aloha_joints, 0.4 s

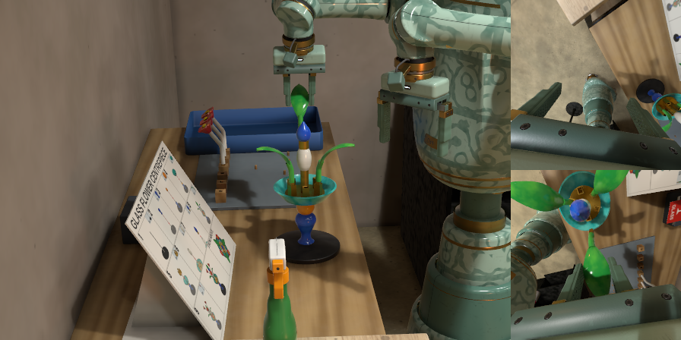R joints 97 18 -84 91 145 -135 -123, 443 -75 333, -7 -16 -98, 92 -38 0, 40. L joints 117 67 -103 110 -118 118 -152, 409 346 361, -1 0 -100, 42 -91 0, 110. Torso joints 424. Base. Camera 1118 1500 847, -31 -88 -37, -94 35 -4
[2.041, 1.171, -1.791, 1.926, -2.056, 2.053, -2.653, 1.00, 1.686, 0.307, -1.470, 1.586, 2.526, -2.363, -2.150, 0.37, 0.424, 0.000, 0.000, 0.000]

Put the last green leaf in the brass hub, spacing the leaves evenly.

[2.041, 1.172, -1.791, 1.926, -2.055, 2.053, -2.653, 1.00, 1.654, 0.281, -1.461, 1.567, 2.488, -2.361, -2.176, 0.30, 0.424, 0.000, 0.000, 0.000]
